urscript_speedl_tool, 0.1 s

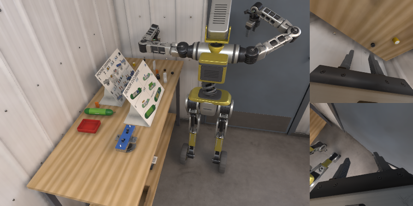R 679 699 1629, 9 95 30, 77 -26 59, 70. L -84 878 1882, -15 94 31, -97 -8 -22, 45. Base. Camera 1883, -5 63 77, 100 7 0

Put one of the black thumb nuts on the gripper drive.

speedl(in_tool([0.000, 0.000, 0.000, 0.00, 0.00, 0.00]), a=5) # right
rq_move(92) # right
speedl(in_tool([-0.077, 0.123, 0.185, 0.05, -0.12, -0.20]), a=5) # left
rq_move(151) # left
set_base([0.000, 0.000, 0.00])
